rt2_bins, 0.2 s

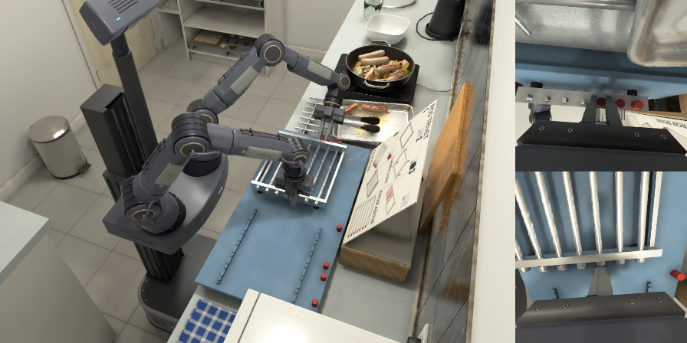R 480 15 98, 0 0 -100, 100 1 0, 0. L 480 343 94, 0 -84 -55, 100 0 0, 15. Base. Camera 744 -814 1164, -29 62 -73, 92 38 -5

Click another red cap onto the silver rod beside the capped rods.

0 129 118 129 128 128 128 255 128 128 128 128 128 128 185 128 128 128
